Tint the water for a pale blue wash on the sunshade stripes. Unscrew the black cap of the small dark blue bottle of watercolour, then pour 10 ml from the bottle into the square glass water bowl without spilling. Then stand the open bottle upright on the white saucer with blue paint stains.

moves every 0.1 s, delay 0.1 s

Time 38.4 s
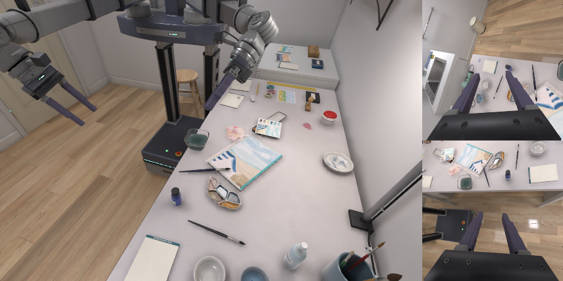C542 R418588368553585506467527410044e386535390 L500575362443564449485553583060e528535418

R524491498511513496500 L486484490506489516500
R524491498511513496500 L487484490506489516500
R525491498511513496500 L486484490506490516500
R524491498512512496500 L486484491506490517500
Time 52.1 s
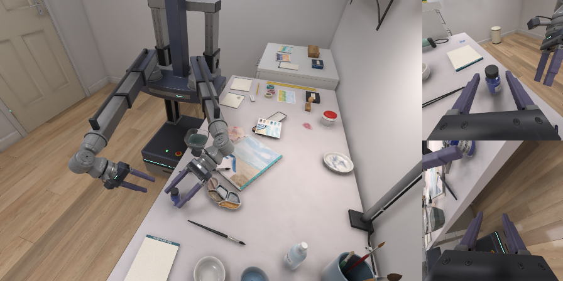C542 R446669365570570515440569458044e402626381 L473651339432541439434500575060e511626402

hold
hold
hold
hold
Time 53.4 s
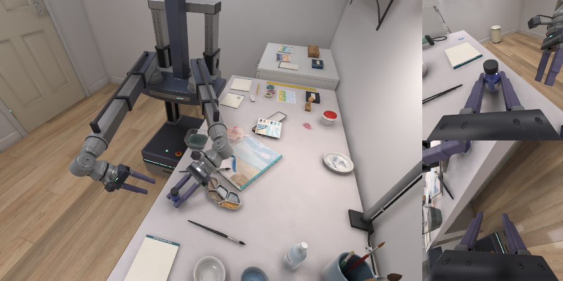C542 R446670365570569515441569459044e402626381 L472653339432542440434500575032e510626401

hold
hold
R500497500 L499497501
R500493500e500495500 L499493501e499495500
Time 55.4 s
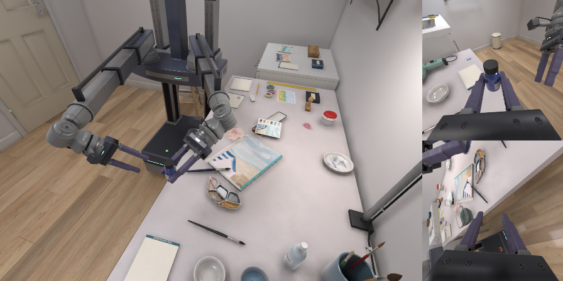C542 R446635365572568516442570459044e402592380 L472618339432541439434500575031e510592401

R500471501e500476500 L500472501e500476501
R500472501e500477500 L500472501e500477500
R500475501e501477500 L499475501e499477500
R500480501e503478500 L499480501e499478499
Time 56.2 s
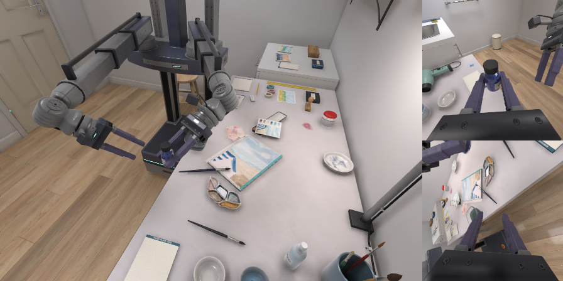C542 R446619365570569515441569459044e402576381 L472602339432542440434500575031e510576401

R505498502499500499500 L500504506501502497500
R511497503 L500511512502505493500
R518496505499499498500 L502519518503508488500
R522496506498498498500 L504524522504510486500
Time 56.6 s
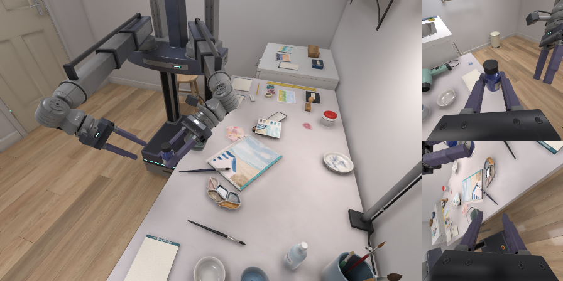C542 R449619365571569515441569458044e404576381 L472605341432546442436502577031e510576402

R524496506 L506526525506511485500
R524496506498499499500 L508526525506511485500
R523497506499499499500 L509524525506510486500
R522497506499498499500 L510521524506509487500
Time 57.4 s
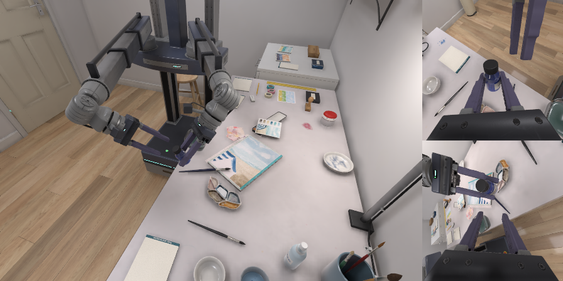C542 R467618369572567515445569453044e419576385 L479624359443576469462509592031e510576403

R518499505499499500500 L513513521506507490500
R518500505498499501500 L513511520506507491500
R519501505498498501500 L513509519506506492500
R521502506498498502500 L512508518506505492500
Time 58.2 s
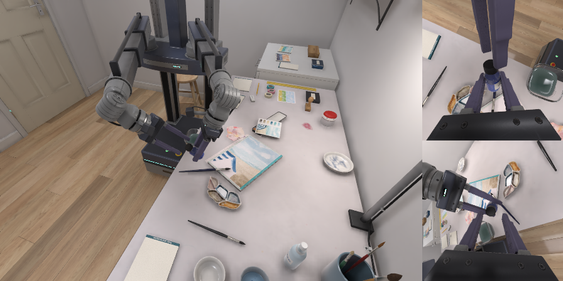C542 R484621373569571514445564447044e437576389 L490633374460591491479500598031e510576404

R508504503498499504500
R506504503498499504500
R503502502
R501500501
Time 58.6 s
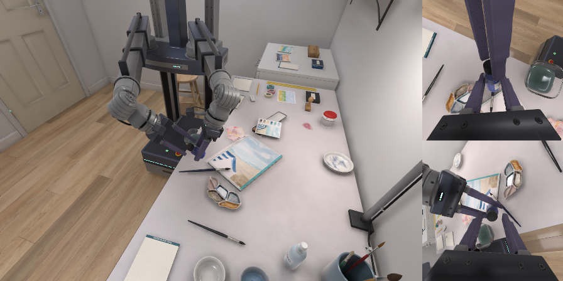C542 R487623373566574513443561445044e440576390 L490634374461592492480500598031e510576404

hold
hold
hold
hold
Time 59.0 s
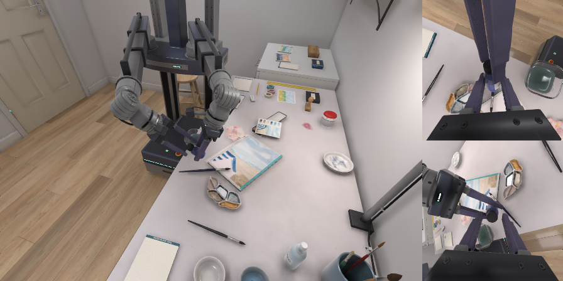C542 R487623373565575513442560445044e441576390 L490634374460591492480500598031e510576404

hold
R499498502
hold
hold
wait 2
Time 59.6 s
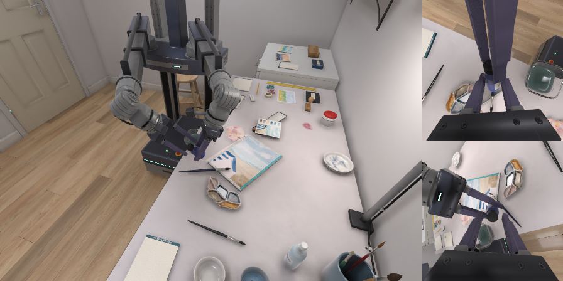C542 R487623374565575513442560445044e441576390 L490634374460591492480500598031e510576404

R499498501500500500460
R499498501500500500460
R499498501500500500460
hold
R499498501500500500461
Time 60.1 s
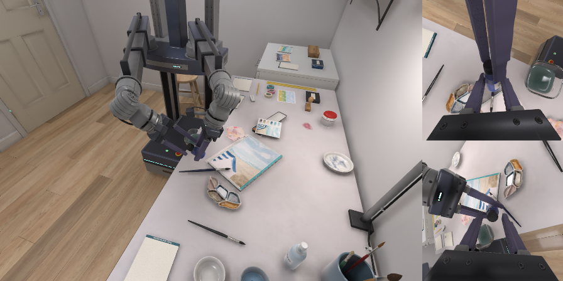C542 R487623374565575513442560445039e441576390 L490634374460591492480500598031e510576404

hold
hold
L499498500
R499498500499499500500
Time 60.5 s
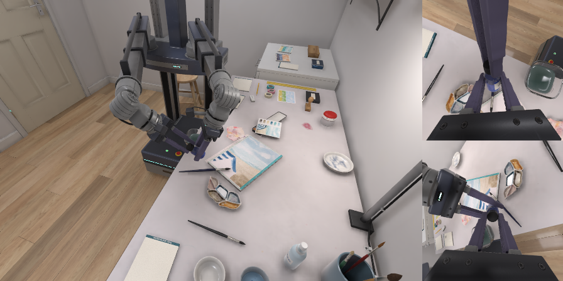C542 R487623374565575513442560445025e441576390 L490634374460591492480500598031e510576404

R499498501496495499500
R500498501492490498500
R500498502485483497500
R500498501479476495500
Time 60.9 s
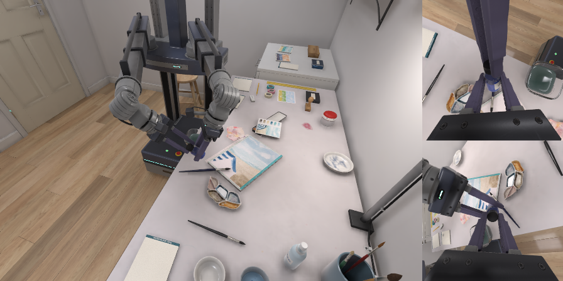C542 R487623373565575513446558439025e441576390 L490634374461591491479501598031e510576404

R499498501472468494500
R499498501467462493500
R499498501465460492500
R500498501465459492500
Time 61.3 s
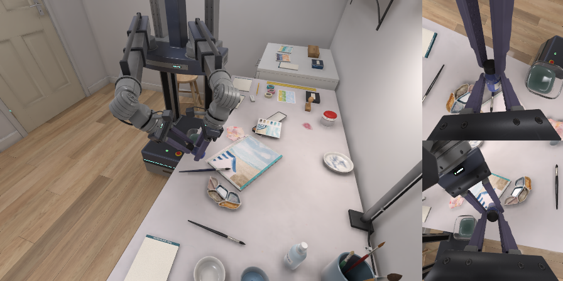C542 R487623373565575513482532407025e441576390 L490634374460591491480500598031e510576404

R500498501464459492500
R500498502465459492500 L499499501
R499497502464459492500
R500497502464459492500
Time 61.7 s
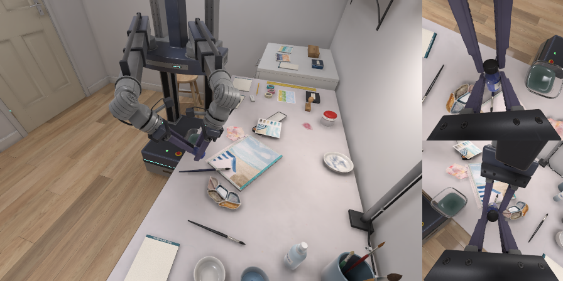C542 R487623373565575514538483409025e441576390 L490634374461592492480500598031e510576404

R500497502465459492500
R500498502465459492500
R499498502464459492500
R499498502464459492500
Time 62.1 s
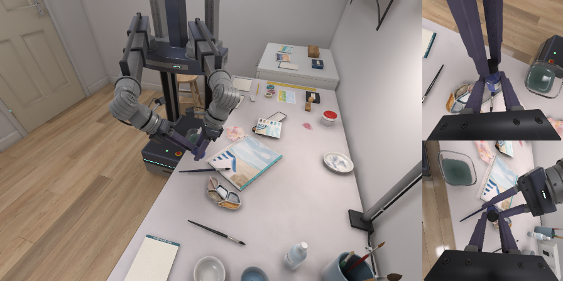C542 R487623373565574514573444461025e441576389 L490634374461592492480500598031e510576404

R499498502464459492500
R500498502465459492500 L499498500500499500500
R499498502465459492500
R499498502464459492500
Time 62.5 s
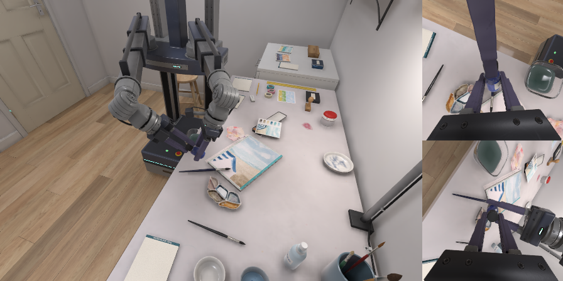C542 R487623373565574514567435535025e441576389 L490634374461592492480500598031e510576404

R499498501464459492500
R499498501464459492500
R499498501464459492500 L500498500
R499499501464460492500
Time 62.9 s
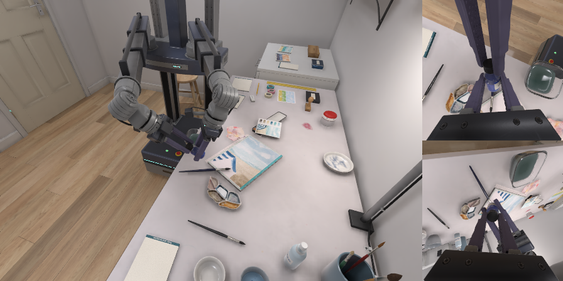C542 R487623373566574514524462589025e440576389 L490634374462592492479500598031e509576404

R499499501464460492500
R499499501464460493500
R499498501464460492500
R498498501464459492500 L500498501500501500500
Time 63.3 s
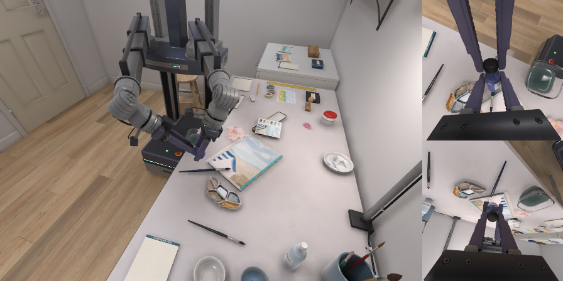C542 R487623373566574514468511594025e440576390 L490634374462592492479500598031e509576404

R498498501464460492500
R498498500465461492500
R498498500469466493500
R498498500475473494500
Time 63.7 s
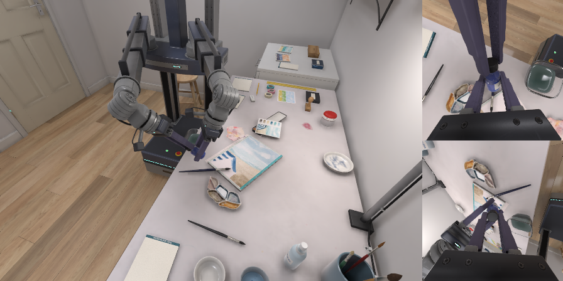C542 R486622373566574514430554547025e440576390 L490634374462592492480500598031e510576404

R499498500485484497500
R499498501
R499498501499499500500
R499498501
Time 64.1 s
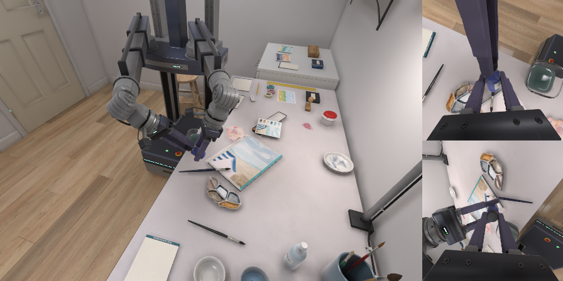C542 R486622373566574514425565515025e440576390 L490634374462592492480500598031e510576404

hold
hold
R498497501500500499500 L499499501500500499500
R496496500 L500500501500500498500
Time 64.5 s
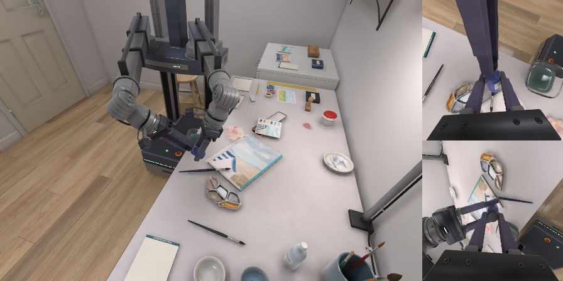C542 R486622373566574514425565515025e439576390 L490634374462592492480500598031e510576404

R493495500501501498500 L500500501501500497500
R492495499502501498500 L501500502501499497500
R490499499502501501500 L501499510500499499500
R489506499501502505500 L502497521499499502500
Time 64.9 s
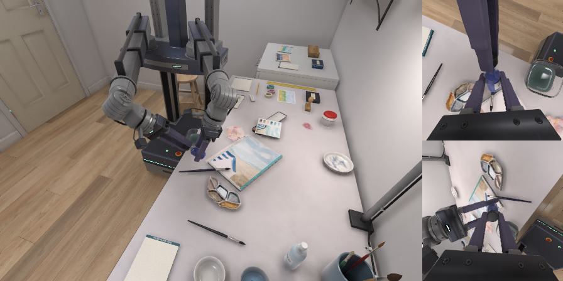C542 R484621373568572514427566516025e437576389 L491635374465593493480500598031e508576404

R484513498501504510500 L503494534499498505500
R479517497500505514500 L504493544499497506500
R475519496500505516500 L505493549498497506500
R474518496500505516500 L505494549499497505500
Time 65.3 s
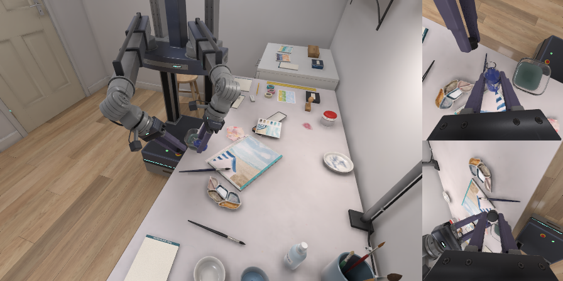C542 R478626372559579512420557521025e436576389 L492633386460591491477500597031e512576417

R473516495500506516500 L506496549499497503500
R473514495500506515500 L506497548500497502500
R477511496500505513500 L505498540500497501500
R483507498500504510500 L503499529500498500500
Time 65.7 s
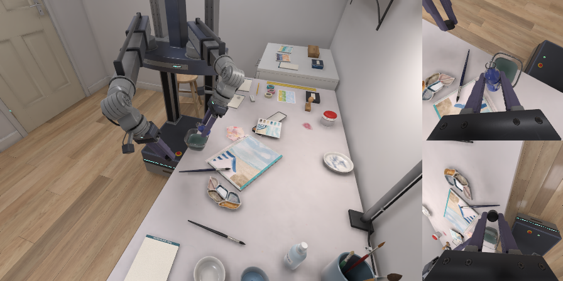C542 R467633370542591508412538528025e436576389 L495632406456589487473500596031e515576438

R491503499 L502499515
R496500500
hold
hold
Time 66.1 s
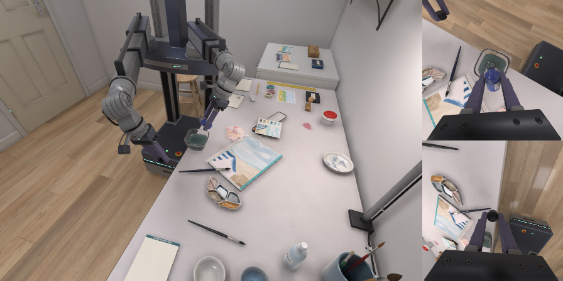C542 R463635369534594507410530531025e437576389 L496632414456589486471500596031e516576446

hold
hold
hold
hold
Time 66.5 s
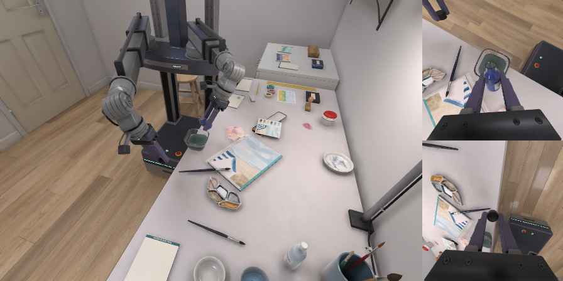C542 R463635369534594507410530531025e437576389 L496632413456589487471500596031e516576446

hold
hold
L501503501501500495500
L503508502503500490500
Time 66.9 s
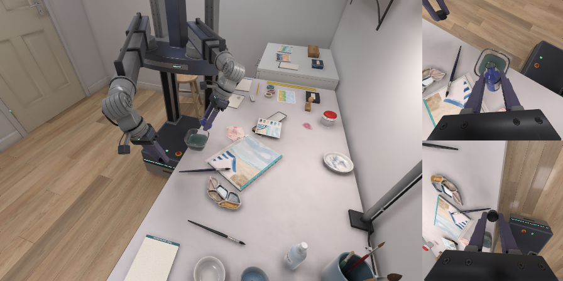C542 R463635369534594507410530531025e437576389 L496632413456589487471500596031e516576446

L505511502505500485500
L506511502505500483500
L505510502505500481500
L505507502506500481500
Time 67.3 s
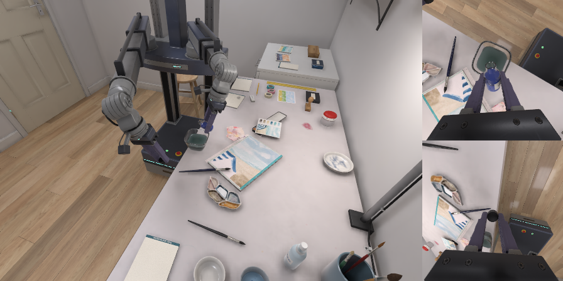C542 R463635369534594507410530531025e437576389 L498636414473596492471500596031e509576443

L504504502506500482500
L504501502506500483500
L503499502505500484500
L503497501504500485500
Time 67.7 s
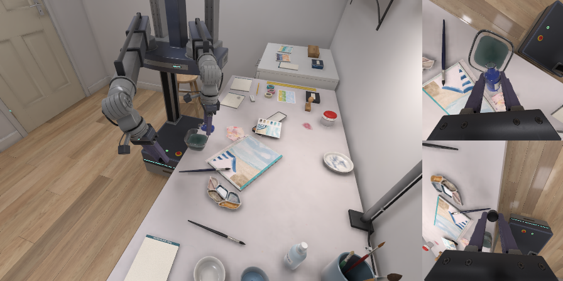C542 R463635369534594507410530531025e437576389 L500639415501600501471500596031e495576439

L503495501504500487500
L502494502504500488500
L501494502503500490500
L501494501502500491500
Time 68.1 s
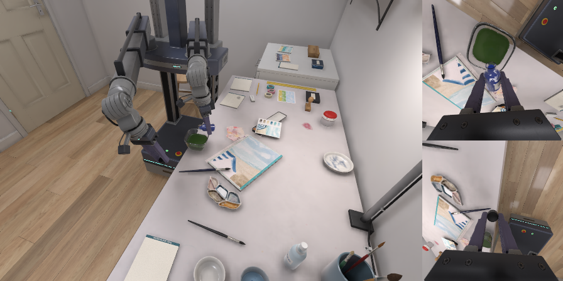C542 R463635369534594507410530531025e437576389 L501638415517598505471500596031e489576436

L501494501502500493500
L501494501502500494500
L500495501502500495500
L499496501501500497500
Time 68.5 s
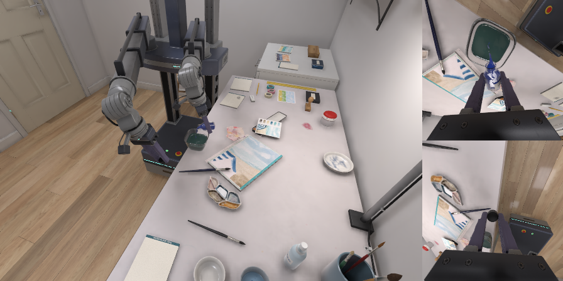C542 R463635369534594507410530531025e437576389 L502636415528596508471500596031e484576435

hold
hold
L500498500500500500500
hold
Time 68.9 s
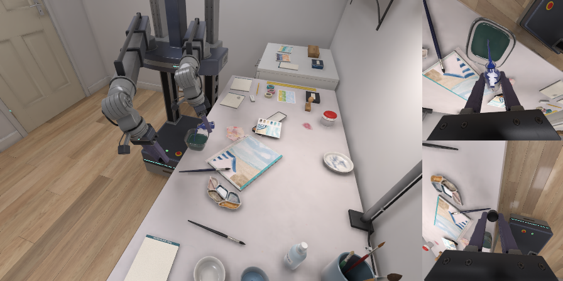C542 R463635369534594507410530531025e437576389 L502635415531595509471500596031e483576434

hold
hold
hold
hold
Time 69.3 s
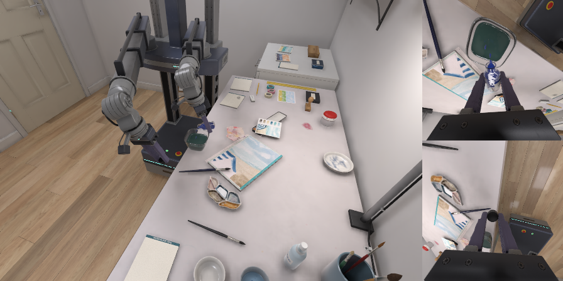C542 R463635369534594507410530531025e437576389 L502635415531595510471500596031e483576434

hold
hold
hold
hold
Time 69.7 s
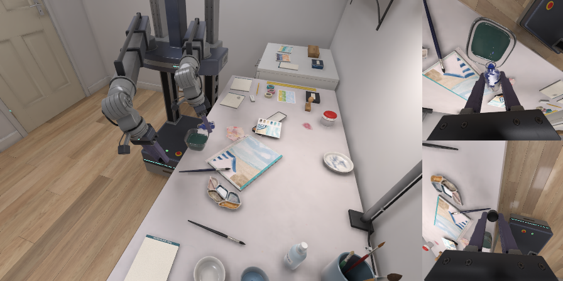C542 R463635369534594507410530531025e437576389 L502635415531595510471500596031e483576434

hold
L499499501
L499500501499500503500
L498502501498500506500
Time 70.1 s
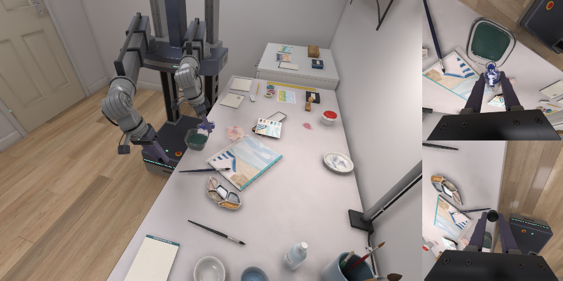C542 R463635369534594507410530531025e437576389 L502635415531595510471500596031e483576434

L498505500496500510500
L497506500495500514500
L496505500494500517500
L496503499494500519500
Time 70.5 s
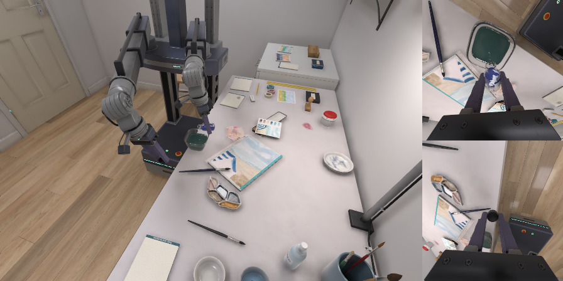C542 R463635369534594507410530531025e437576389 L501638415515599504471500596031e492576438

L495500499494500519500
L495497499494500518500
L494495499495500517500
L495493499496500515500
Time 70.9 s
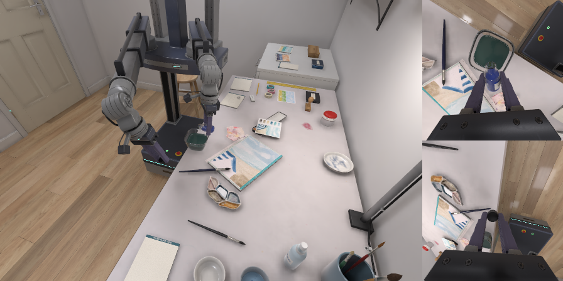C542 R463635369534594507410530531025e437576389 L499639414492600497471500596031e500576441

L497495500497500509500
L499497501
hold
hold
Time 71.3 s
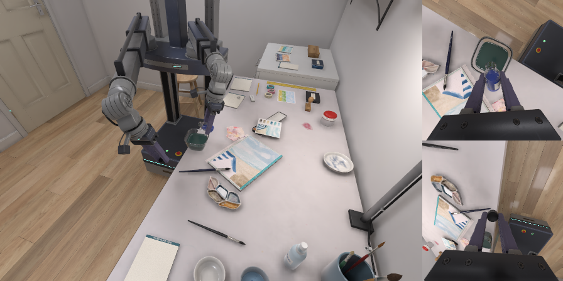C542 R463635369534594507410530531025e437576389 L498637414478597493471500596031e506576443

hold
hold
hold
hold
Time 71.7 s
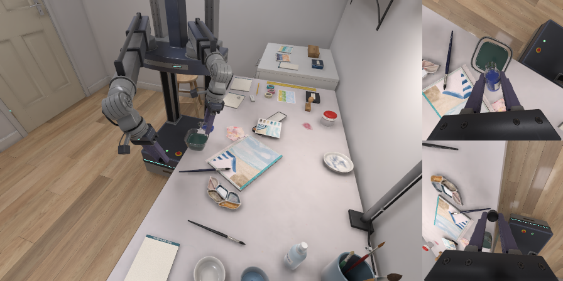C542 R463635369534594507410530531025e437576389 L498637414478597493471500596031e506576443

hold
hold
hold
R502500502499500501500 L506497499499498503500
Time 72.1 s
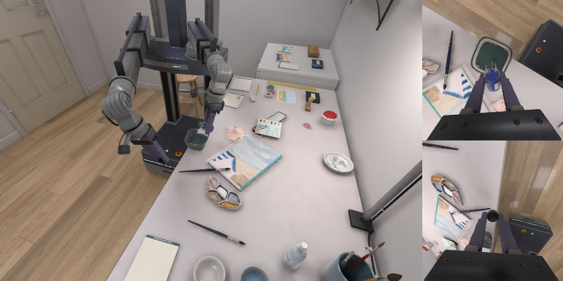C542 R463635369534594507410530531025e437576389 L498637414478597493471500596031e506576443

R504500504499500502500 L514494498498495507500
R507501506498500504500 L525491496496492511500
R507502507498500505500 L532488494495490513500
R508502508498500506500 L537485493493489514500
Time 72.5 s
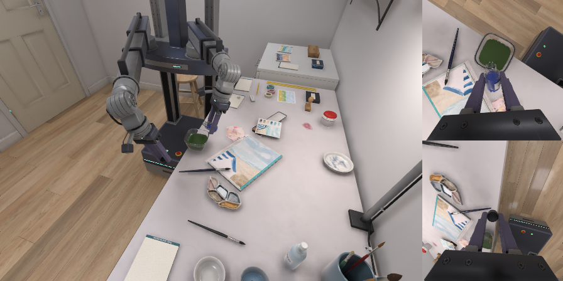C542 R464636370531595506409528530025e440576391 L504636413471595489465500594031e515576444

R509502508497500505500 L539483492493489514500
R509501508497501505500 L540482491492488514500
R508501507497501505500 L540481490492488513500
R508501507497500505500 L542480490492488512500
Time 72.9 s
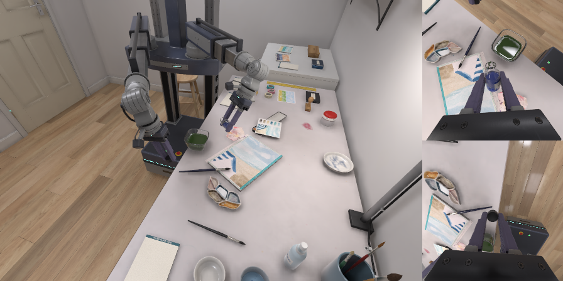C542 R468637373524597502407522530025e447576396 L520630409455585474451500587031e536576447

R508501507497500505500 L545478490491487512500
R508501508497500505500 L546477489491486511500
R508500508497500504500 L548477488490486510500
R507500507497500504500 L550477487490486509500
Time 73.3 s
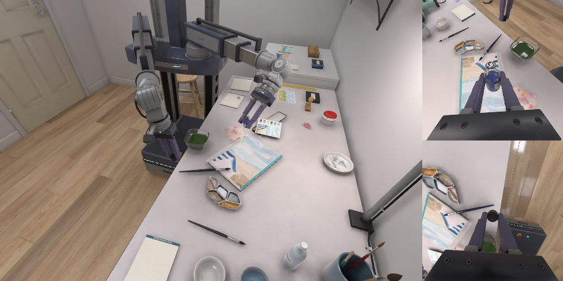C542 R472638376516599498406516529025e455576402 L540621404447571453434500575031e559576453

R508500507497500505500 L552477486491486509500
R508500507497500505500 L553478486491485508500
R508499507496500504500 L554479486491485506500
R507499507496500504500 L554481488492485505500
